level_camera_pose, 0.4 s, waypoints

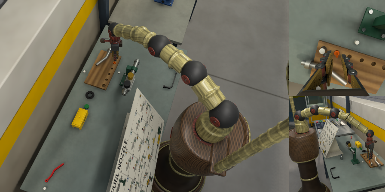R -66 1461 1045, 0 100 0, 3 0 -100, 23. Base. Camera 1556, 8 89 45, 100 -9 0
R483865511500600500503500400023 B500500500

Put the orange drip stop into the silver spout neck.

R484874511499600500503500400023
